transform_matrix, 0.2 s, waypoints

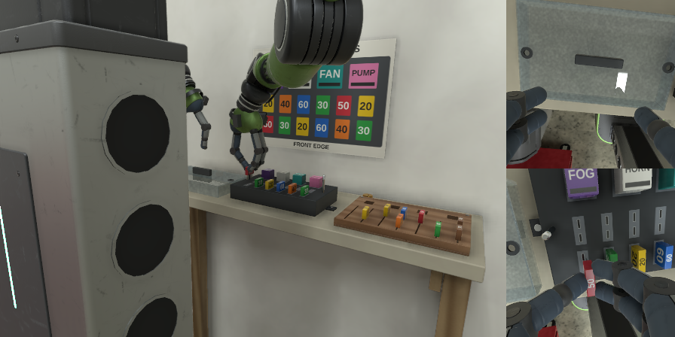R 410 114 941, -1 -12 -99, -3 -99 12, 2, tips 0 -10 143, 12 9 146, -12 9 146. L 405 313 986, 4 1 -100, -1 -100 -1, 80, tips 0 49 145, 12 -48 147, -12 -48 147. Base. Camera -296 -344 1118, 83 52 -22, 54 -84 1
right matrix: 1.000 -0.028 -0.005 0.410 -0.029 -0.992 -0.120 0.114 -0.002 0.120 -0.993 0.941; gripper: 0.002; thumb: 0.000 -0.010 0.143; index: 0.012 0.009 0.146; middle: -0.012 0.009 0.146
left matrix: 0.999 -0.013 0.040 0.405 -0.014 -1.000 0.011 0.313 0.039 -0.012 -0.999 0.986; gripper: 0.080; thumb: 0.000 0.049 0.145; index: 0.012 -0.048 0.147; middle: -0.012 -0.048 0.147
base: 0.000 0.000 0.000

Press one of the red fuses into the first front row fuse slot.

right matrix: 1.000 -0.028 -0.003 0.410 -0.028 -0.993 -0.113 0.118 0.000 0.113 -0.994 0.929; gripper: 0.000; thumb: 0.000 0.017 0.127; index: 0.012 -0.016 0.132; middle: -0.012 -0.016 0.133
left matrix: 0.999 -0.013 0.041 0.405 -0.014 -1.000 0.012 0.313 0.040 -0.013 -0.999 0.986; gripper: 0.081; thumb: 0.000 0.049 0.146
